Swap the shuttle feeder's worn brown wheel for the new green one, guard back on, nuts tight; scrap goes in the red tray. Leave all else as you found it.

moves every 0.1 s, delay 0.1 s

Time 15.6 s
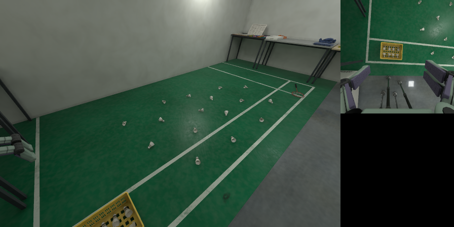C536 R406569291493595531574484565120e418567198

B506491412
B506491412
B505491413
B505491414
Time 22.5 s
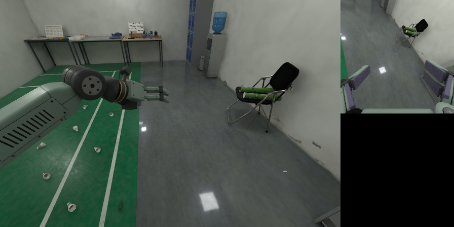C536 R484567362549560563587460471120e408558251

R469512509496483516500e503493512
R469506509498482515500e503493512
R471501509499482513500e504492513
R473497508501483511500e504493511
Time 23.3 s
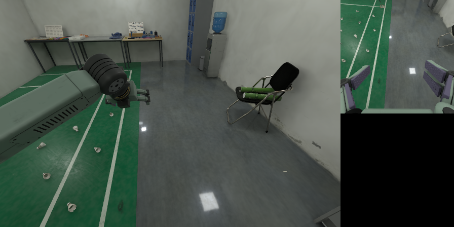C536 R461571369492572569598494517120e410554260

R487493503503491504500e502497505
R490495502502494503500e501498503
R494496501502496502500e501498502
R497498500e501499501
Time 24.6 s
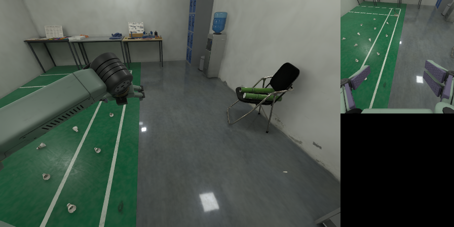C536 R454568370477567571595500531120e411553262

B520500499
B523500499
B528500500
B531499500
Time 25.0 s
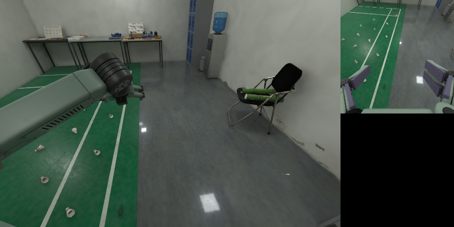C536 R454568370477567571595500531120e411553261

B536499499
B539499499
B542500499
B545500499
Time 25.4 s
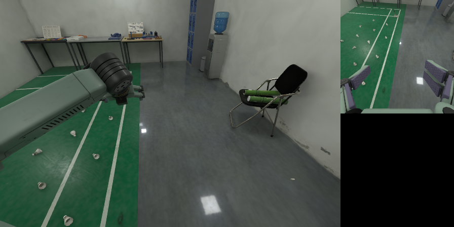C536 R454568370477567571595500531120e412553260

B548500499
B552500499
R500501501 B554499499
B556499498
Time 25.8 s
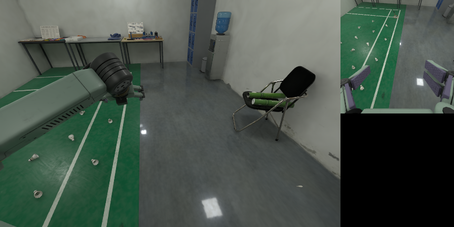C536 R454568370477567571595500531120e412553259

B561499498
B562500499
B565500499
B568500499
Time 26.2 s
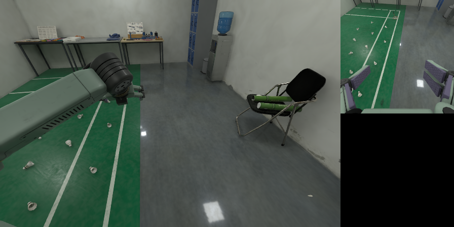C536 R454568370477567571595500531120e412553259

B570499498
B571499498
B574499498
B576499498
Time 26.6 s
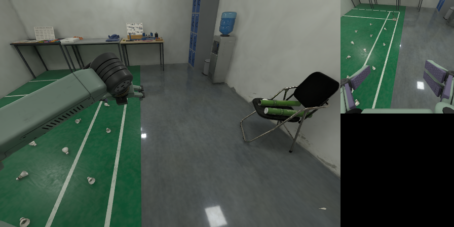C536 R454568371477567571595500531120e412553259

B575499498
B576499498
B578500499
B581500499
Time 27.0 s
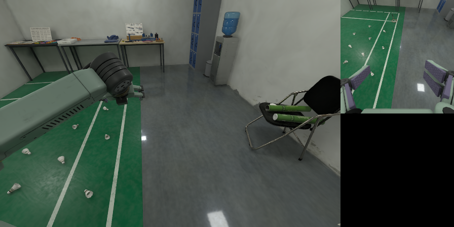C536 R454568371477567571595500531120e412553259

B580499498
B580499498
B580499498
B580499498
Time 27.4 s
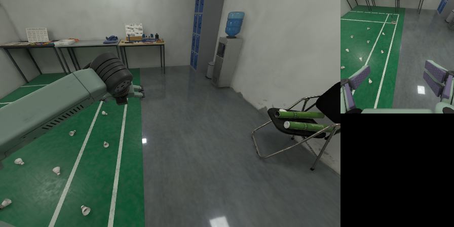C536 R454568370477567571595500531120e412553258

B581499498
B581499498
B581500498
B579500498
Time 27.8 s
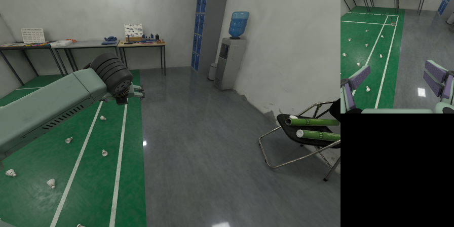C536 R454568370477567571595500531120e412553258

B577499499
B577499499
B576499498
B576500498
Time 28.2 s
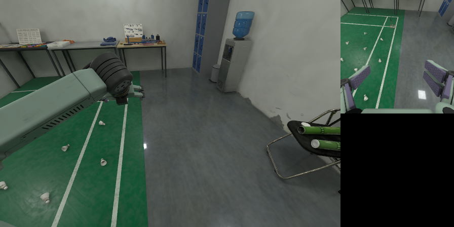C536 R454568370477567571595500531120e412553258

B574499498
B572499498
B569499498
B567500499
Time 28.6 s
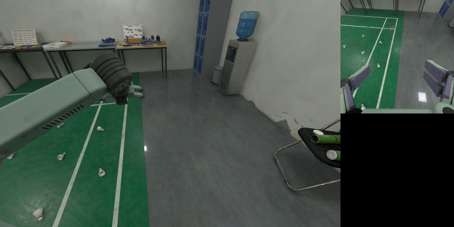C536 R454568370477567571595500531120e412553259

B566500499
B563500499
B562499498
B557499499
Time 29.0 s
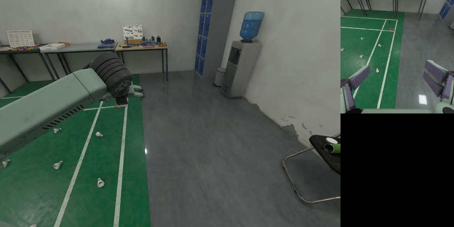C536 R454568370477567571595500531120e412553259

B555499499
B553500499
B549500498
B546500499
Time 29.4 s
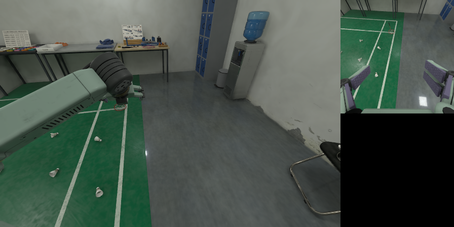C536 R454568370477567571595500531120e412553259

B542499499
B539499499
B536500499
B532500500
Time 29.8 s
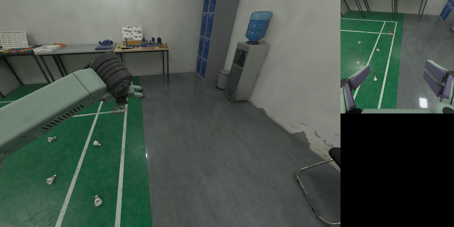C536 R454568370477567571595500531120e412553260

B529500500
B525500499
B521500499
B517500499
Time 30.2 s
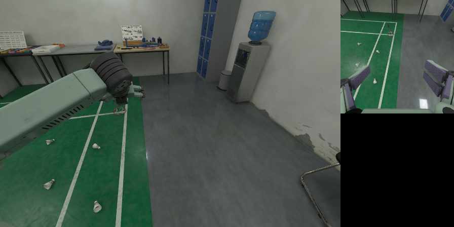C536 R454568370477567571595500531120e411553261

B513500500
B509500500
B506500500
hold
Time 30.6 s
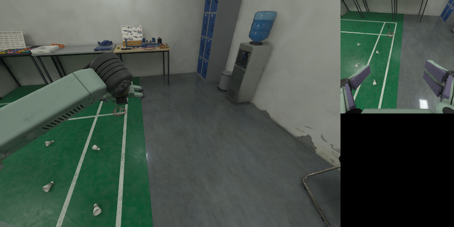C536 R454568370477567571595500531120e411553262

B503499500
B506499501
B510499501
B514499501
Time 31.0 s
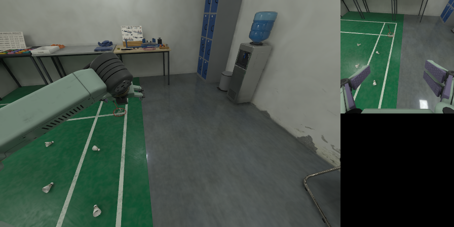C536 R454568371477567571595500531120e411553262

B518499502
B523499502
B527499503
B529498503
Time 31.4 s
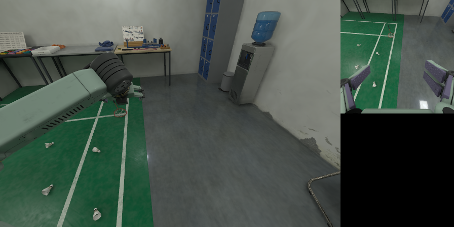C536 R454568370477567571595500531120e411553261

B532498503
B536498503
B540498504
B544497504
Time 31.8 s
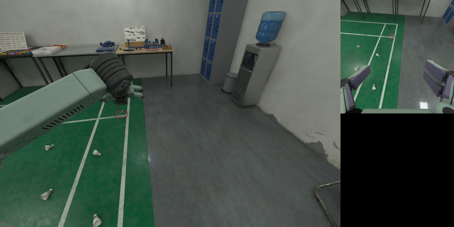C536 R454568371477567571595500531120e412553261

B547497504
B551497505
B553497505
B555497505
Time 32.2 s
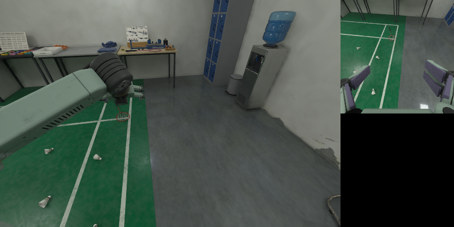C536 R454568370477567571595500531120e412553260

B558497505
B561497506
B564496507
B566496507
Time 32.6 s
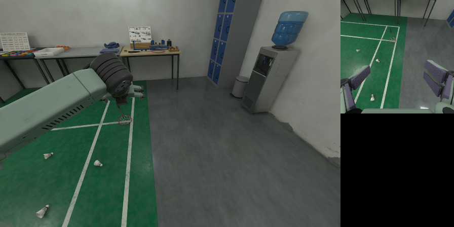C536 R454568370477567571595500531120e412553259

B569496507
B570496506
B572496506
B573496507
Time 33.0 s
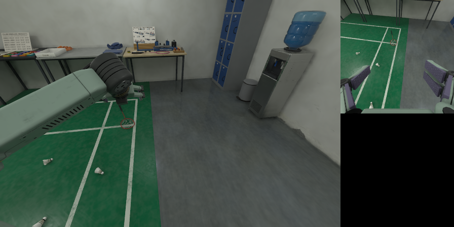C536 R454568370477567571595500531120e412553259

B575496507
B576496507
B577496507
B578496508
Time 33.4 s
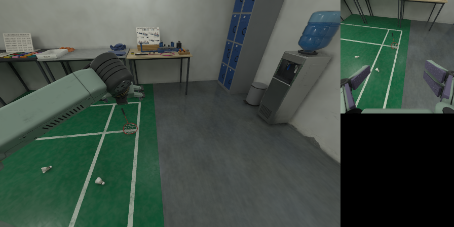C536 R454568370477567571595500531120e412553259

B580496508
B581496508
B580495507
B581495508
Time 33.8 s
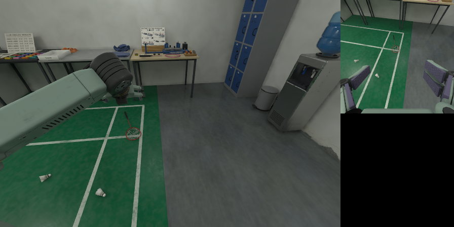C536 R454568370477567571595500531120e412553258

B580495508
B582496508
B582496507
B581496507
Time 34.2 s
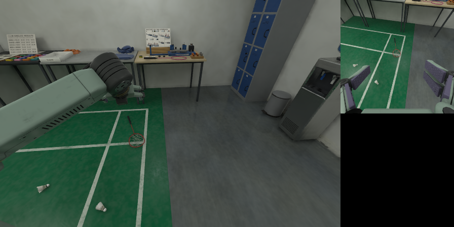C536 R454568370477567571595500531120e412553258

B578496508
B579496508
B576495507
B575495507
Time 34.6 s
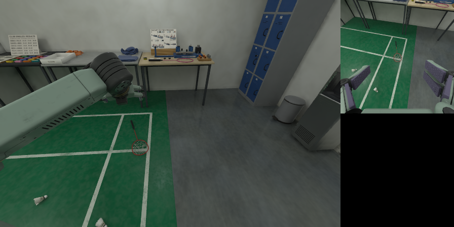C536 R454568370477567571595500531120e412553258

B574496507
B574496507
B572496507
B568496507
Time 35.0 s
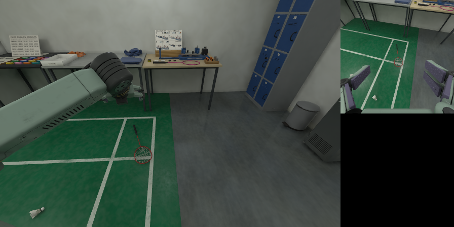C536 R454568370477567571595500531120e412553259

B566497506
B565497506
B564496506
B560496506
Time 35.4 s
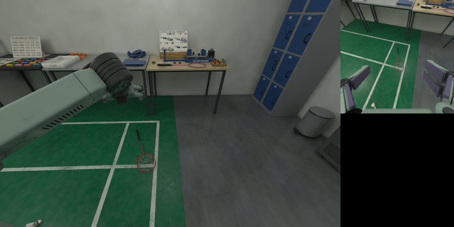C536 R454568370477567571595500531120e412553259

B557497505
B553497505
B551497505
B548497505
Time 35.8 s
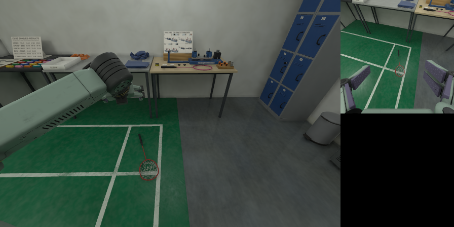C536 R454568370477567571595500531120e412553260

B545498504
B542498504
B537498503
B534498503
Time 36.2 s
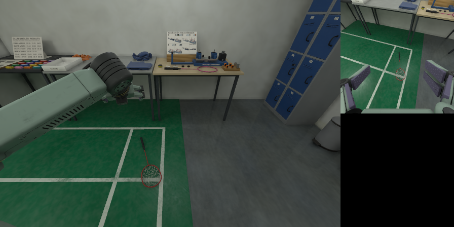C536 R454568370477567571595500531120e412553260

B531498503
B527498503
B524498502
B520499502
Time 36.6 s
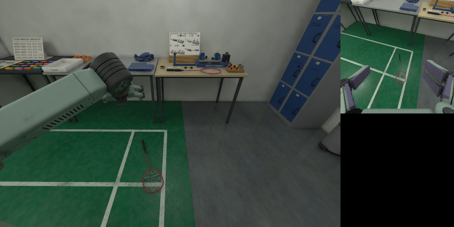C536 R454568370477567571595500531120e411553261

B516499502
B512499501
B508499500
hold
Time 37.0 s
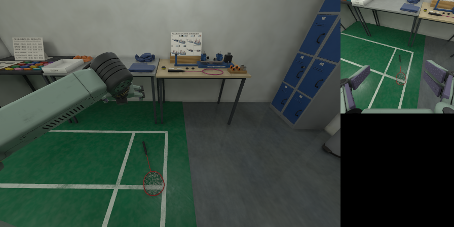C536 R454568370477567571595500531120e411553262

hold
hold
hold
hold
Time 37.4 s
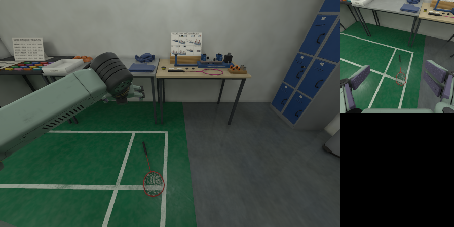C536 R454568370477567571595500531120e411553262

hold
B505499503
B514498508
B525496513
B535495518
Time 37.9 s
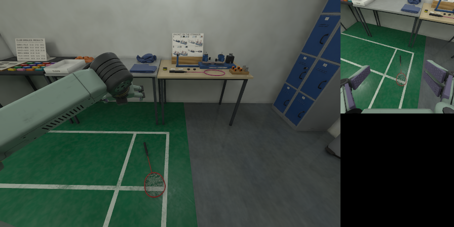C536 R454568371477567571595500531120e411553262

B543494523
B550494527
B557493530
B563492533
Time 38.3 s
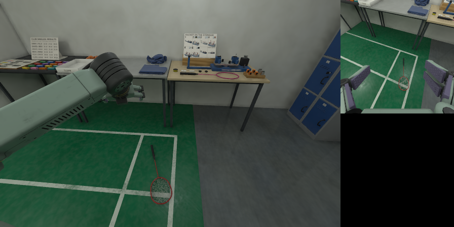C536 R454568371477567571595500531120e412553261

B568492536
B571492538
B573491539
B572491539
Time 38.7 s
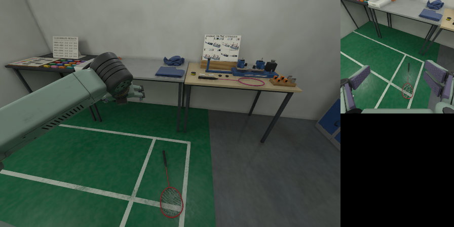C536 R454568370477567571595500531120e413553260

B572491539
B568492537
B566492535
B561493532
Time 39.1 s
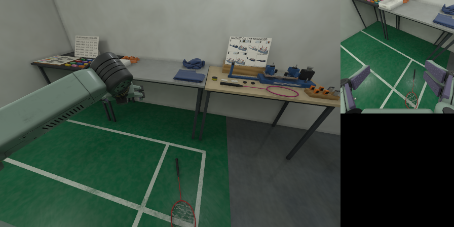C536 R454568371477567571595500531120e413553260

B553493528
B546494525
B537495520
B529496516
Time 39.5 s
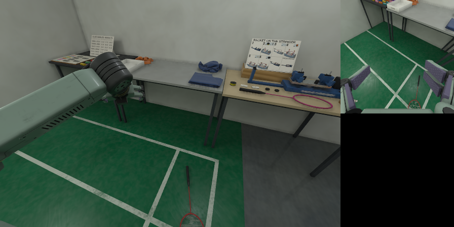C536 R454568370477567571595500531120e412553261

B519497511
B509499505
B507500507
B515502517
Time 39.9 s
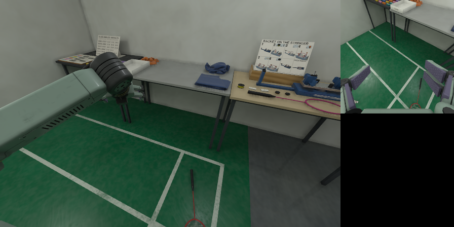C536 R454568371477567571595500531120e411553262

B530505533
B544507548
B554509560
B561511569
